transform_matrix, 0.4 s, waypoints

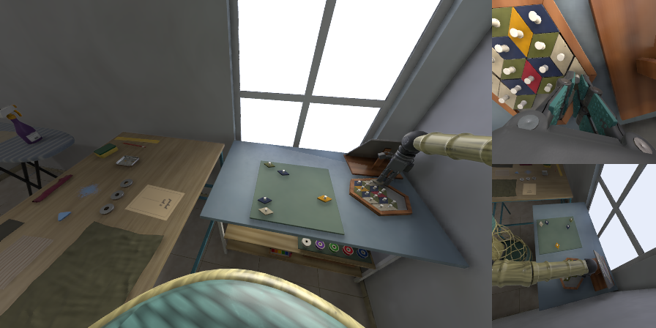R 948 -334 52, 0 1 -100, 93 -37 -1, 10. Camera 126 37 669, 67 33 -67, 45 -89 0
matrix: 0.370 0.929 -0.004 0.948 0.929 -0.370 0.006 -0.334 0.004 -0.006 -1.000 0.052; gripper: 0.010

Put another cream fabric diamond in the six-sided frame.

matrix: 0.370 0.929 -0.002 0.949 0.929 -0.370 0.007 -0.334 0.005 -0.005 -1.000 0.044; gripper: 0.000
